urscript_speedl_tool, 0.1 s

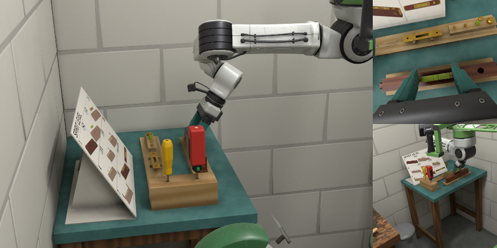R 6 654 1650, -55 83 -9, -16 0 99, 69. Base. Camera 1549, -1 35 94, 100 3 0

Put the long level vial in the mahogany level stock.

speedl(in_tool([-0.022, -0.001, 0.034, 0.00, 0.00, 0.00]), a=5)
rq_move(76)
set_base([0.000, 0.000, 0.00])
